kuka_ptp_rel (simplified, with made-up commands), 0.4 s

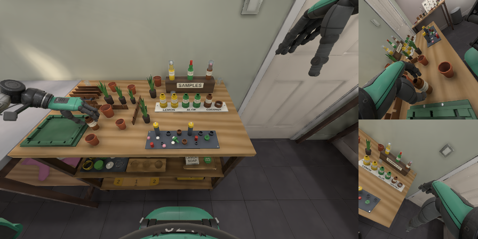R joints 89 71 -41 121 -98 103 -136, 425 -275 349, 0 -1 -100, 100 0 0, 96, tips 15 -12 123, 21 106 124, 4 106 125, -13 107 122, -28 104 102. L joints 39 65 -26 71 115 -84 -83, 484 405 59, 5 -20 -98, -27 94 -20, 46, tips 14 -16 125, 24 -77 125, 7 -78 125, -10 -40 66, -22 -39 60. Torso joints 254. Base. Head 0 42. Camera 132 0 464, 66 0 -75, 0 -100 0

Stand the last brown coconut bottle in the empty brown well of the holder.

L: PTP_REL {A1 0.08, A2 -0.06, A3 -0.03, A4 -0.09, A5 -0.05, A6 -0.04, A7 -0.02}
L: GRIP(42.0)
L: SET_thumb({thumb_x 1.0, thumb_y -4.1, thumb_z 0.0})
L: SET_index({index_x 0.0, index_y 2.5, index_z 0.0})
L: SET_middle({middle_x 0.0, middle_y 3.1, middle_z 0.0})
